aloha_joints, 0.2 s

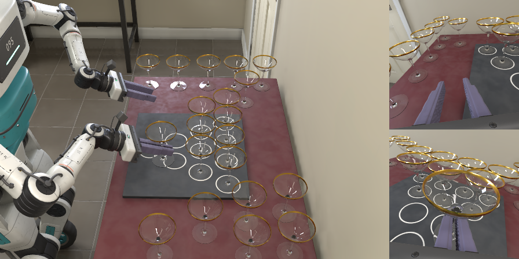R joints 50 22 -92 99 -14 -61 -93, 554 15 82, 84 27 -46, 30 -95 0, 7. L joints 26 60 -75 124 -23 -78 -77, 468 314 86, 84 28 -47, 32 -95 0, 40. Torso joints 376. Base. Camera 655 -996 1041, -1 76 -65, 100 2 0
[0.454, 1.045, -1.313, 2.161, -0.405, -1.369, -1.351, 0.31, 0.866, 0.392, -1.608, 1.720, -0.250, -1.070, -1.623, 0.05, 0.376, 0.000, 0.000, 0.000]

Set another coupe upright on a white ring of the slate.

[0.370, 1.107, -1.303, 2.211, -0.442, -1.487, -1.241, 0.31, 0.884, 0.340, -1.608, 1.668, -0.227, -1.037, -1.644, 0.00, 0.376, 0.000, 0.000, 0.000]
